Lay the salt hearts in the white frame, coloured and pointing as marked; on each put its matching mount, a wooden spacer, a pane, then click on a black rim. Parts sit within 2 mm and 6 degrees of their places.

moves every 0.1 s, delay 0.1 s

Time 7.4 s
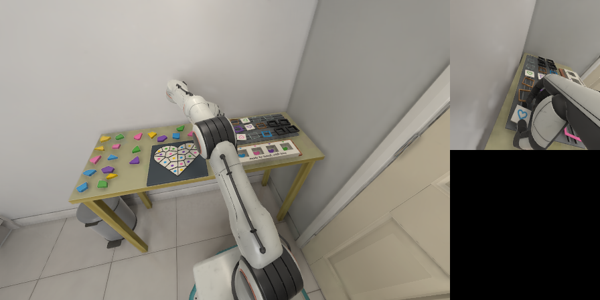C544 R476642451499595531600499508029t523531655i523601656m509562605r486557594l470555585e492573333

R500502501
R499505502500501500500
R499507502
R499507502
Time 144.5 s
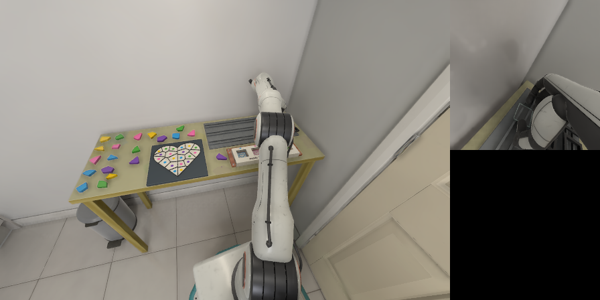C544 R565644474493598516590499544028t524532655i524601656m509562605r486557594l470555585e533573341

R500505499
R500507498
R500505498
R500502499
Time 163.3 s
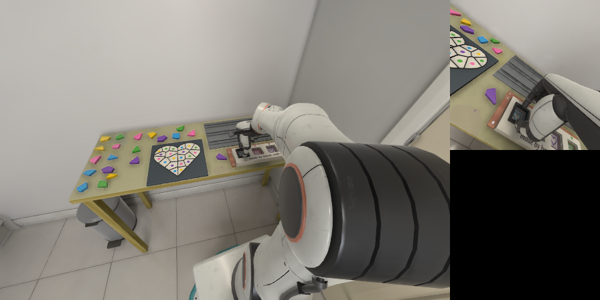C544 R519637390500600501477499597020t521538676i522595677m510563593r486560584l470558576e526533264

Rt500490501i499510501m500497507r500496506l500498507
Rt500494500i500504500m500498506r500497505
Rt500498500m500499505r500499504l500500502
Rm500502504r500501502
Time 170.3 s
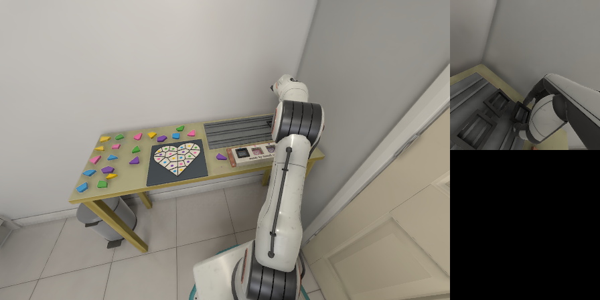C544 R594641441500600500595499532032t521530677i522604679m509562605r486557594l469556584e540557327

Rt500504499i500496499m500500499r500500499l501500499
Rt501507498i501492498m500499495r500500496l501501496
Rr500500496
Rt501510498i501490498m500500495r500500496l501501496
Rm500500495r500500496l501501497
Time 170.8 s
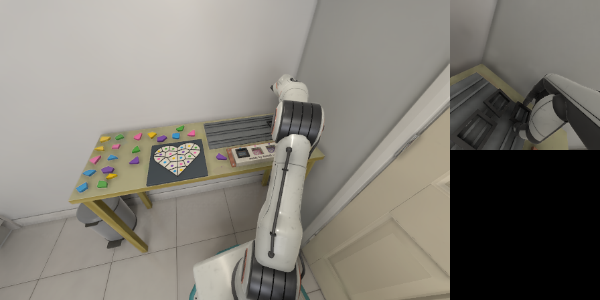C544 R594641442500600500595499532031t521530677i522603678m509561601r486557590l470557581e540557327

Rt500509499m500500496r500501496l501501497
Rm500500496r500501496l500501497
R500498499m500500496r500501496l500501497
R499492499i501492499m500500496r500501496l500501497
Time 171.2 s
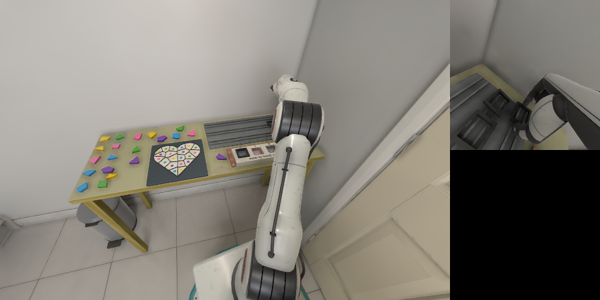C544 R594641442500600500595499532031t521530677i522602678m509561596r486558585l470558577e540557327

R498485497500498500500t501510499m500501496r500501496l500501497
R493479491500493500500
R487479484500486500500m500502498r499502498
R481483478501479500500
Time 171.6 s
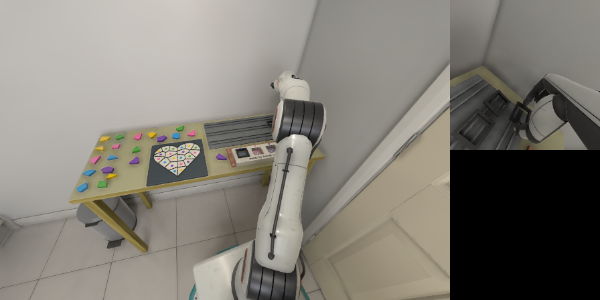C544 R593636440500600500593500536031t521530677i522603678m509562590r486559580l469559573e540555324

R477490474500475500500
R475496472500474500500
R475498471500473501500
R476499471500473501500
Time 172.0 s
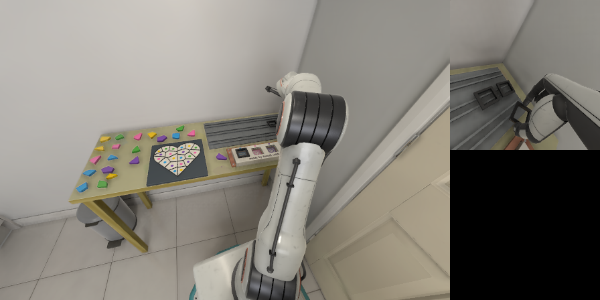C544 R584632430502600500575499566032t521530677i522603678m509564589r486560580l469559573e536543307

R476499471500473501500
R477499473500474501500
R480499475500476502500
R480499476500478502500
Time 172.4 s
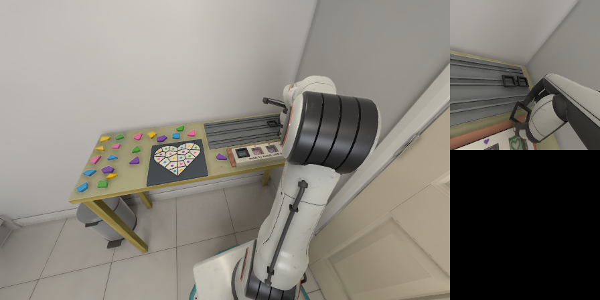C544 R573632418502600501543498590032t521530677i522603678m509564589r486560580l469559573e534536292

R480499476500478501500
R480500476499477501500
R480501477499477502500
R480502478499478502500
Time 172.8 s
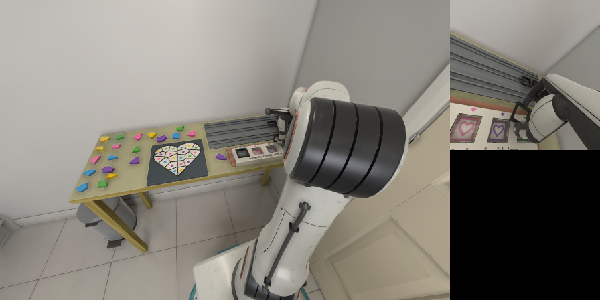C544 R565632408502600501510499599032t521530677i522603678m509564589r486560580l469559573e532534282

R482503480500480502500
R487505485500484502500
R492508491499490502500
R496509495
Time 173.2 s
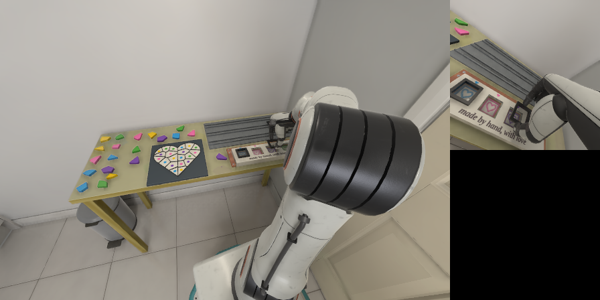C544 R558633400501600502481498598032t521530677i522603678m509564589r486560580l469559573e531533278

R498506497499499501500
hold
R500499500
hold
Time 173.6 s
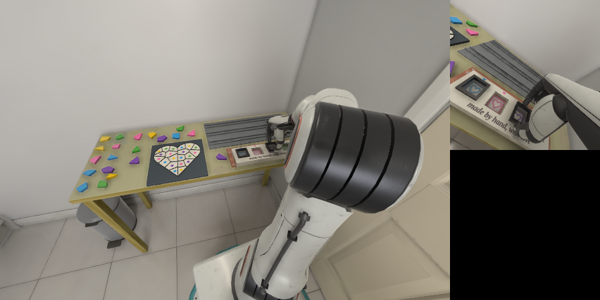C544 R556636398500600501477499597032t521530677i522603678m509564589r486560580l469559573e531534279

R500500499
R499503499
R499505499
R500505499
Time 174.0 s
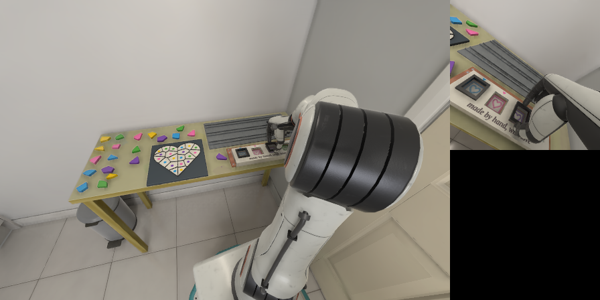C544 R556636399500600501478499597032t521530677i522603678m509564589r486560580l469559573e531534279

R500503499
hold
hold
Rt500508498r500501499
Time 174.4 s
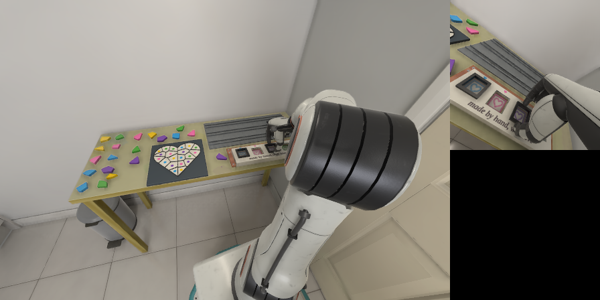C544 R556638398500600501478499597032t521530677i522603678m509564589r486560580l469559573e531534280

R500499500t500504499i500496499r500501500
R500497500t500499500i500501500r500499500
R501496500r500499500
R501495500t500499500i500502500
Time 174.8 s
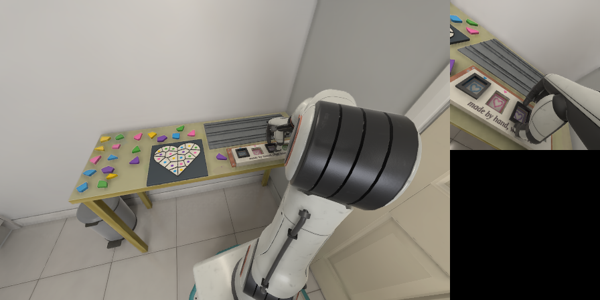C544 R556638398500600501478499597033t521529677i521603678m509564589r486560580l469559573e531534280

R501496499t500498500i500502500
R500497499500499500500t500497500i500503500
Ri500501500m500499505r500499502l500499502
Rt500499500m500499508r500498509l501497507
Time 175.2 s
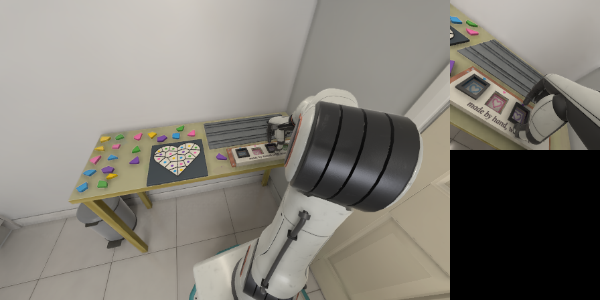C544 R557636398500600501477499597037t521527677i521606678m509564589r486559580l469559573e531534279

Rm500500508l500498504
Rt500501500m500500508r500499504l501497505
Rm500499507r500500503l501498504
R500500500m500499505r500500503
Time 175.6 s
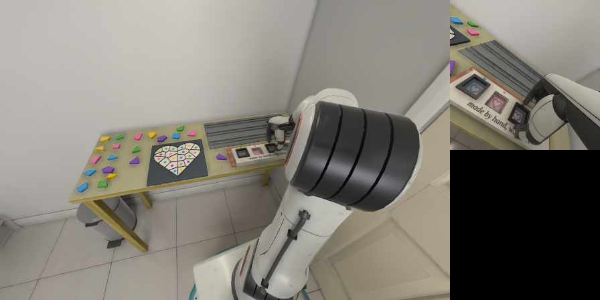C544 R557636398500600501477499597037t521526677i521607678m509563600r486557588l469556579e531534279

Rm500500503r500500503l501500503
Rr500500503
R500500499r500500503l500501502
hold
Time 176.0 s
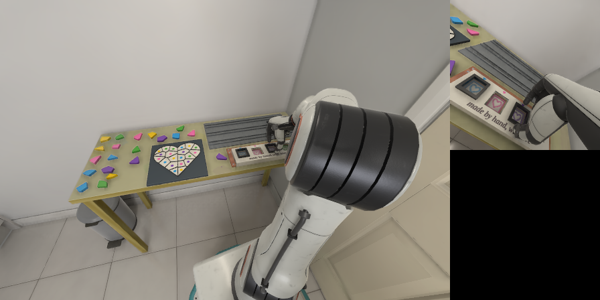C544 R557636399500600501477499597036t521527677i521607678m509562605r486557592l470555583e531534279

hold
Rt500506500i500494500
hold
Rt500506500i500494500
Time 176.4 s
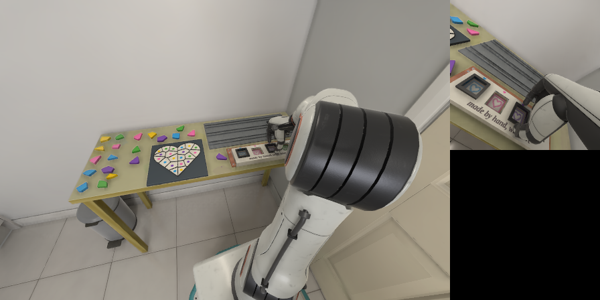C544 R557636398500600501477499597031t521530677i522603678m509562605r486557594l470556584e531534279

Rt500501500i500498500
Rt501509498i501490498m500500499r500500498l501500499
Rt500502500i500496500m499500500r499500500l501500500
Rt500507499i500493499m499500499r500500499l500500499
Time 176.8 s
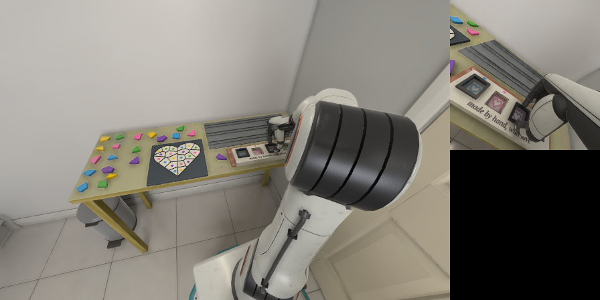C544 R557636398500600501477499597020t522537676i522595677m509562605r486557593l470556584e531534279

Rt501516496i502485496m500500496r500500496l500501497
Rt500499500i499502500m500500501r500500501l500500501
R500500499t500497500r500500502
R500501499t500496501i499504501
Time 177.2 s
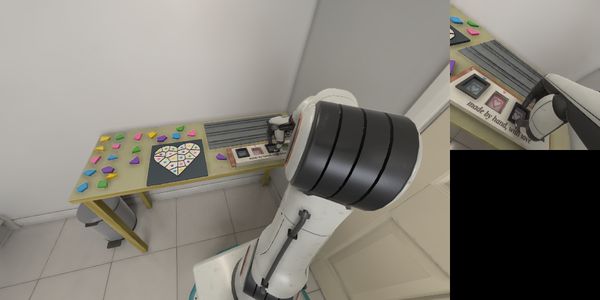C544 R557636398500600501477499597018t522539676i522594678m509562604r486557593l470556583e531534279

R500502499i499502500
R500504500
R500508499
R500512499
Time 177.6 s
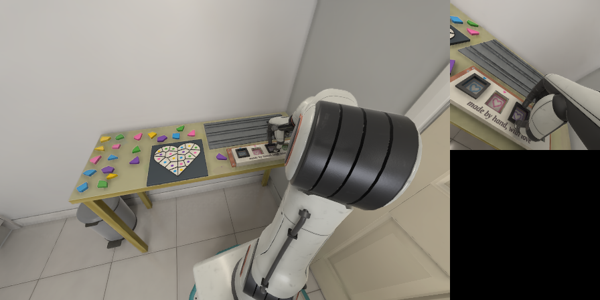C544 R557637399500600501477499597021t522537677i522596678m509562605r486557594l470556585e531534280

R500516499i499501501
R500518499t499498500
Rt500503500i500499500
R500514498t500507499i501496499m500500497r500500497l501500497
R500504498t500512498i501492498m500499495r500500496l501501496
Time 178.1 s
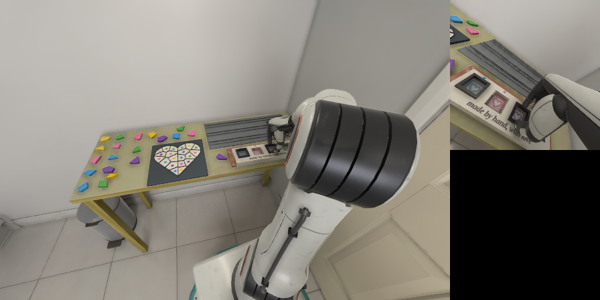C544 R557638399500600502477499597021t522536676i521595678m509562605r486557594l470556585e532534281

R500500499t501514497i502488497m500500495r500500496
R500500500t501513497i502488497m500500495r500500496l501501496
Rt501510498i501490498m500500496r500500496
Rt500508498i500492498m500500496r500501496l500501497
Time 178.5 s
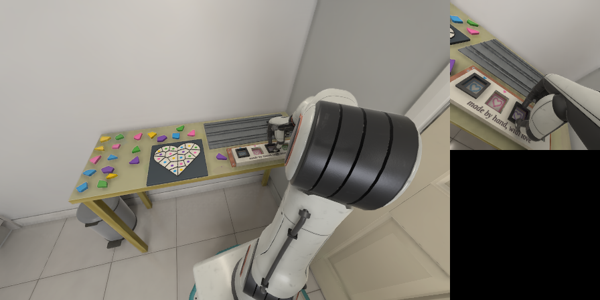C544 R557637398500600501477499597017t522540676i522595677m509562599r486557589l470557580e531534280

Rt500507499i500494499m500500496r500501496l500501497
Rt500505499i500495499m500500498r500500498l500500498
Rt500498500i500501500m500500503r500499503l501499502
Rt500490500i500508500m500501506r500499506l501497505
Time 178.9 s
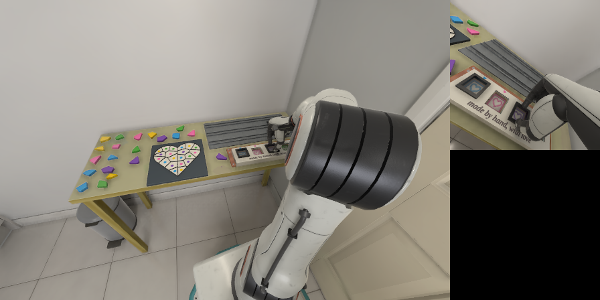C544 R557637398500600501477499597017t522540676i522595677m509562594r486558584l470558576e531534280

Rt500488501i500511501m500500506l501497505
Rt499487501i499510501m500500503r500500503l500498504
Rt500494500i500504500m500500506r500500503
Rt500499500l500501502
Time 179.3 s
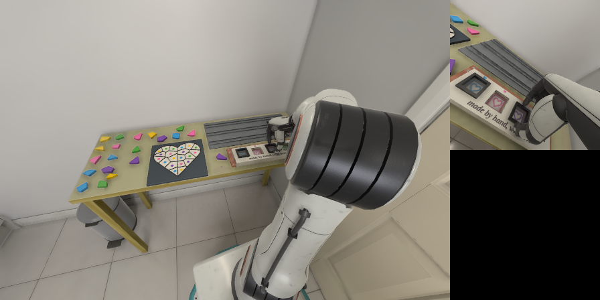C544 R557637398500600501477499597034t521528677i522605678m509562601r486556590l470554582e532534280

Ri500499500r499501502
Rr499501502l500501501
R500500500
R500502500l500500501
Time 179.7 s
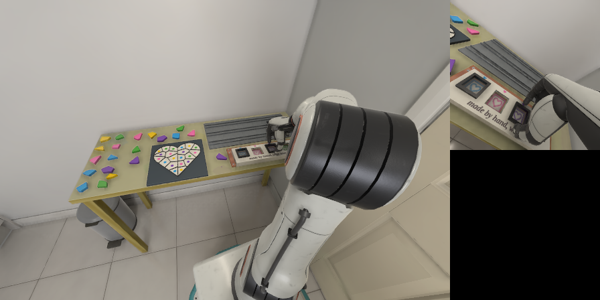C544 R557637398500600501477499597036t521527677i522606678m509562606r486557593l470555584e531534280

R500504499
R500503499
hold
hold
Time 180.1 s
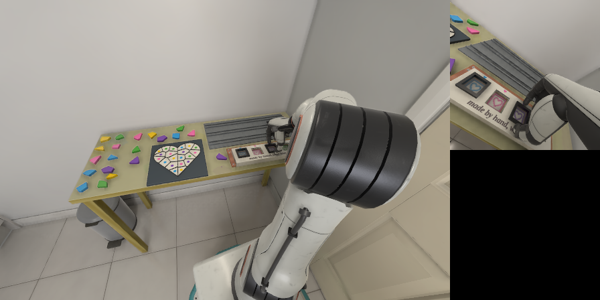C544 R557638399500600501477499597035t521527677i522606678m509562606r486557594l469555585e532534280

Rt500506500i500494500
Rt500511500i500489500
Rt500512500i500487500
Rt500502499i500498499m500500499
Rt501505498i501495498m500500497r500500497l501501498
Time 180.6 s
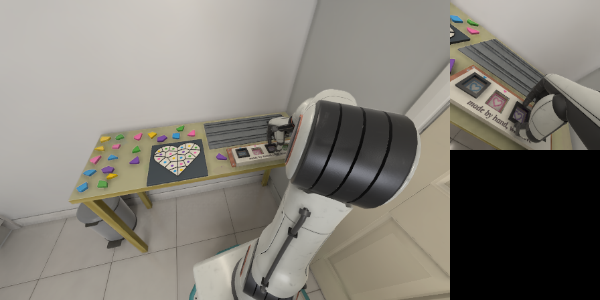C544 R557638399500600501477499597030t521531678i521601679m509562606r486557594l469555585e532534280

Rt501506498m500499495r500500496l501501496
Rt501508499i501492499m500500495r500500496
Rt500508499m500500495r500500496l501501496
Rm500500496r500501496
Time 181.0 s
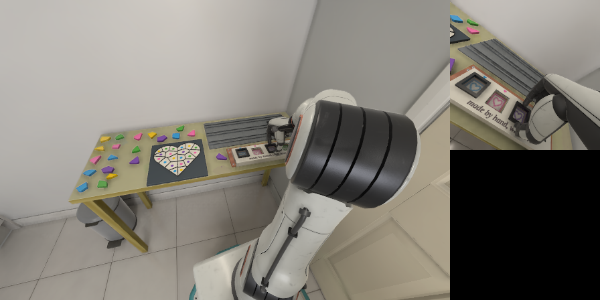C544 R557638399500600501477499597030t521531676i522602678m509562600r486557590l470556581e532534280

R499499499m500500497l500501497
Rr500501497
R500499500
hold
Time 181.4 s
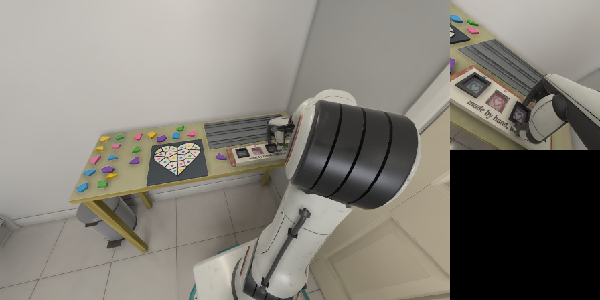C544 R557638399500600501477499597030t521531676i521601678m509562596r486558585l469557577e532534280

hold
R501493501t500505499i500495499m500500499
R503487504t500502500i500498500m500500499
R507485514500501501500t500498500i500503500m500500501
R513488525t500491501i500510501m500500503r500500503l500500502
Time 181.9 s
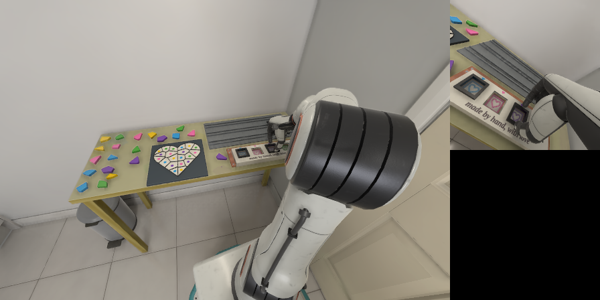C544 R557635399500600501477499597024t521534676i522598678m509562595r486558585l469557577e532534280

R518493535499502502500i500508500m500498505r500498504l501498505
R522496541500502502500t500495500m500500507r500498505l501498505
R524499545500502502500m499501506r500499504l501499504
R524499545501502501500r500500503
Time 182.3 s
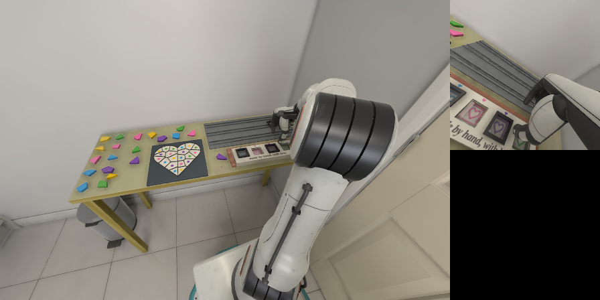C544 R565632414497600500479500598037t521526677i522607678m509561601r486556589l470556582e538537293

R523500544501503501500m500500502r500500502l500500502
R523499544501503501500r500501502
R523499545501503501500
R524499545502503501500
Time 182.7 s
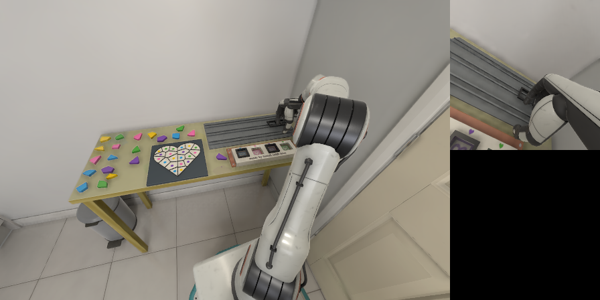C544 R574632433495600498482501598038t521525676i522607678m509562605r486557593l469555584e546547311

R523500543502502501500
R520501538502502501500
R516505531502502501500
R512508523
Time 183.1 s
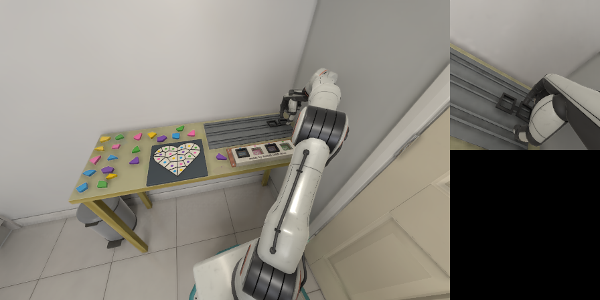C544 R587634458492600498485501599038t521525676i522607678m509562605r486557594l469555585e558565333

R507509513502501500500
R503508505
R501505500
hold
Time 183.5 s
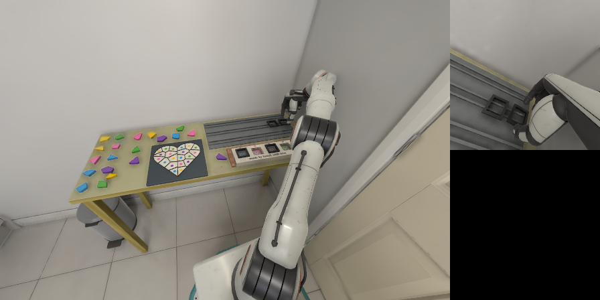C544 R591639465491600499487500599038t521525676i522607678m509562605r486557594l469555585e562574339

hold
R499498499500500500500
hold
hold
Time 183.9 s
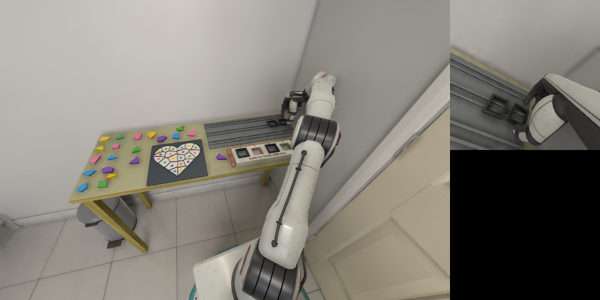C544 R591639465491600500487499599038t521525676i522607678m509562605r486557594l469555585e562574339

hold
hold
hold
R499498499
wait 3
R500503498
R500507498
R500508498
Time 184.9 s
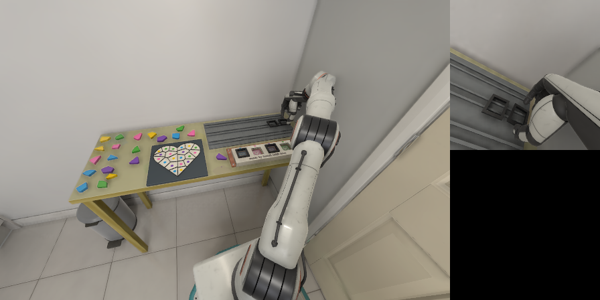C544 R591640465491600500487499599038t521525676i522607678m509562605r486557594l469555585e562573339

R499505499
R499502499
hold
hold
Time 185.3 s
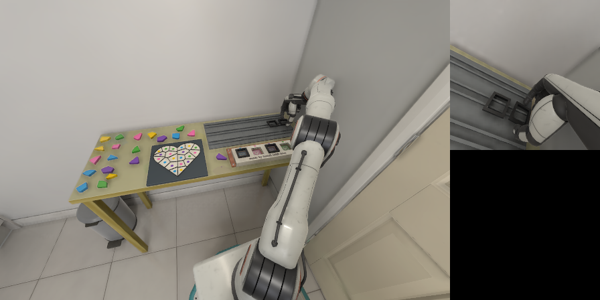C544 R591643465491600499487499599038t521525676i522607678m509562605r486557594l469555585e562574339

hold
Rt500506500i500495500
Rt500512500i500489500
Rt500512500i500488500
Rt500500499i500499500
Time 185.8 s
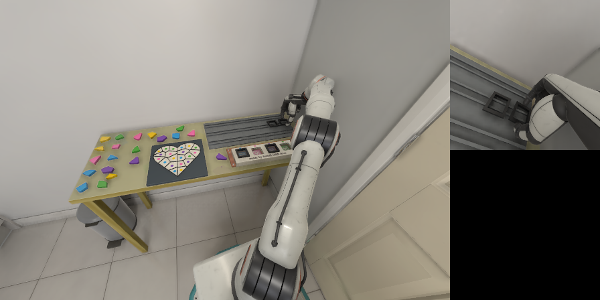C544 R591643465491600500487499599031t521530677i522603678m509562605r486557594l469555585e562574339

Rt501503499i501496499m500500498r500500498l501500498
Rt501505499i501494498m500499495r500500496l501501496
Rt500507499i500493498r500500496
Ri500494499m500500495r500500496l501501496
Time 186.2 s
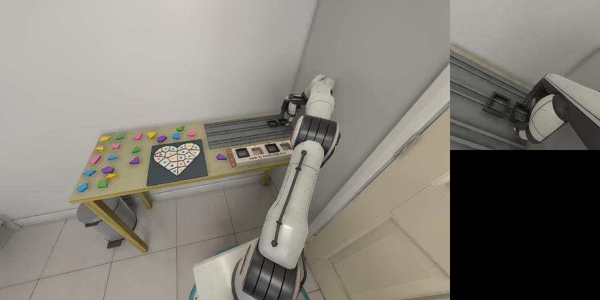C544 R591643465491600500487499599030t522530677i522602678m509561603r486557591l470556582e562574339

Rt500507499m500500495r500500496l500501497
Rm500500496r500501496l500501497
Rm500501497r499501497l500501497
R500495498
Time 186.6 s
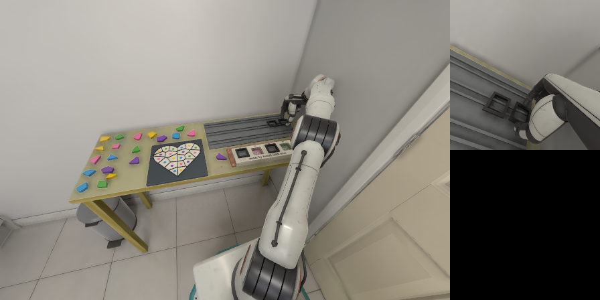C544 R591643465491600500487499599030t521531676i521602678m509561596r486558586l470557578e562574339

R500488498m500501498r499502498l500500498
R498481492
R495478482500499500500
R493480469500498500500
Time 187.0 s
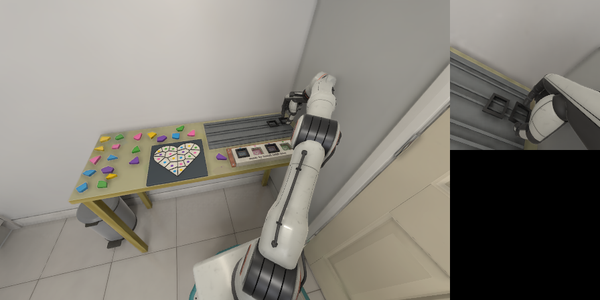C544 R591639463491600500487499599030t521531676i521602678m509562594r485559583l469558575e561572338

R491488458500498500500
R489495452500498500500
R488498450499497500500
R488498448499497501500
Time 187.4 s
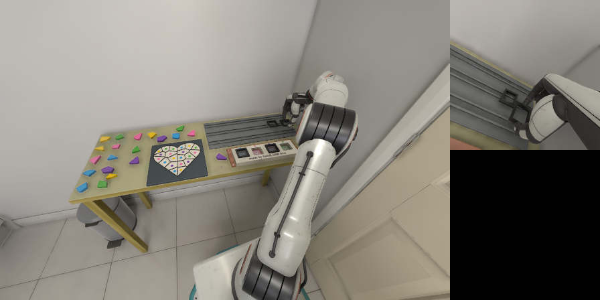C544 R587634448492600500484498599030t521531676i521602678m509562594r485560583l469558575e556556324

R488498448499497501500
R488499449499497500500
R489500452498497500500
R490501457498497501500
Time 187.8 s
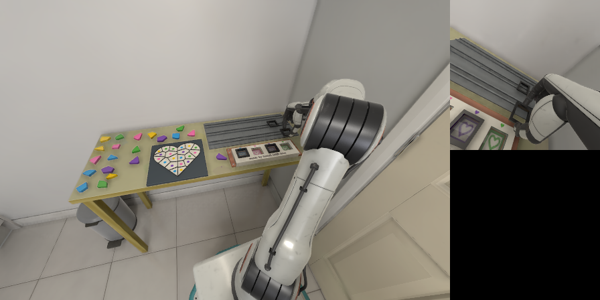C544 R579632420492600501481497598030t521531676i521602678m509562594r485560583l469558575e546542301

R492503465
R494506475
R497508486
R499508495499499500500
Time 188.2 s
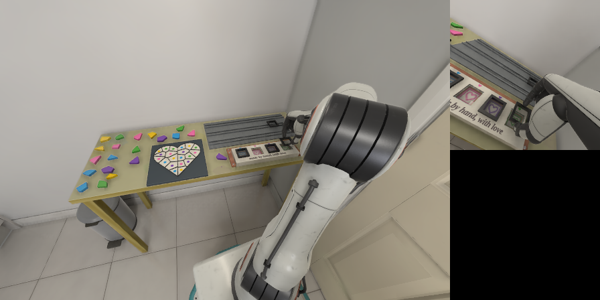C544 R576633404492600500478498598030t521531676i521602678m509562594r485560583l469558575e541537291

R499504498499499500500
hold
R500499500
hold
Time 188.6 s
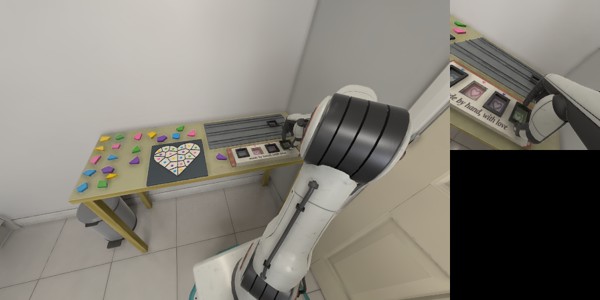C544 R575635403491600499478499597030t521531676i521602678m509562594r485560583l469558575e541537290

R500501500
R500503500
R500505500
R500505499
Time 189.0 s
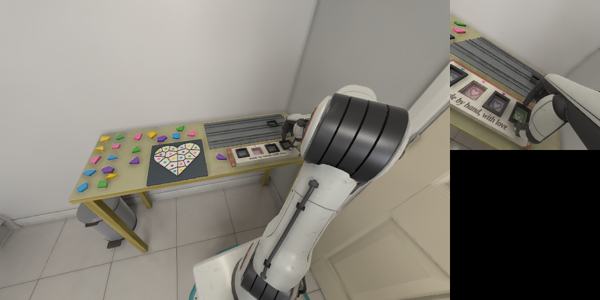C544 R576636403491600499477499597030t521531676i521602678m509562594r485560583l469558575e541537291

R500503499
Ri501494499
hold
R499501499
hold
R499500500
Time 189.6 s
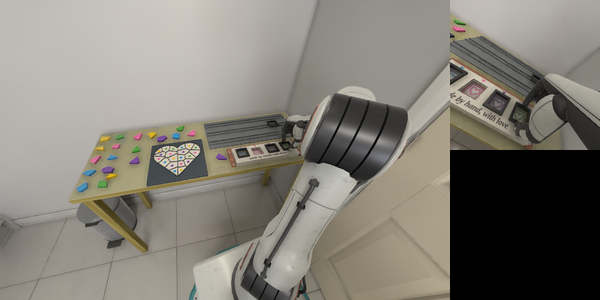C544 R576638403491600499478499597029t521532676i522600678m509562594r485560583l469558575e542537292

R500498500
R500498501500501500500
R500500500
R499502500t501507499
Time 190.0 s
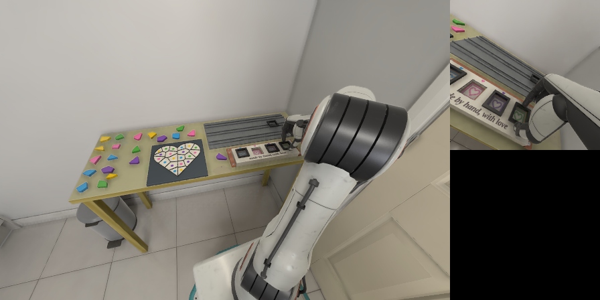C544 R576637403491600499478499598028t521532676i522599678m509562594r485560583l469558575e542537292

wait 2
R500500500t500506499i500497499
R500499500t500502500i500499500
R499498499500500499500t500499500i500501500
R499497499500499498500t500499500i500501500
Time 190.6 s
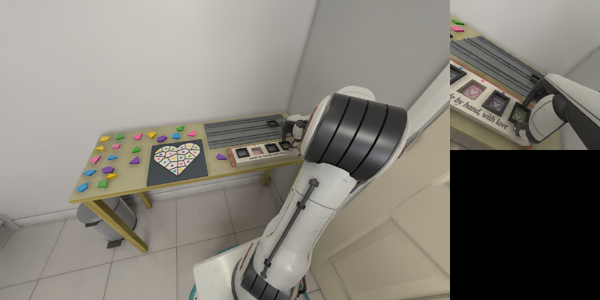C544 R576637404491600499478499598029t521531677i522599677m509562594r485560583l469558575e542538292

R498497499501498497500t500498500i500502500
R498497498501498496500t500496500i500504500m500500502r500499502l500499501
R499497498t500497500i500504500m500499506r500497504l501498504
Ri500503500m500500508r501497505l501497504
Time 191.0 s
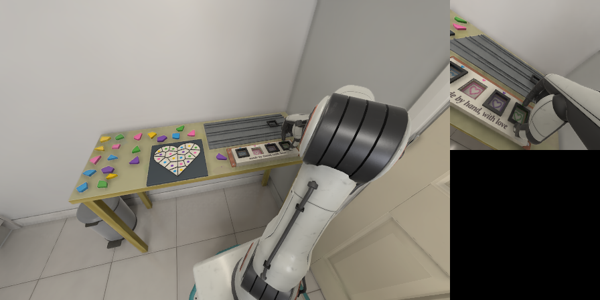C544 R576636403496600500476499597033t521529677i522602678m509562594r485559584l469557575e540537290

Rm500500507r501498505l501498504
Rm500500505r500500503l501500502
Rr500500503l501500503
Rm500500502r500500503
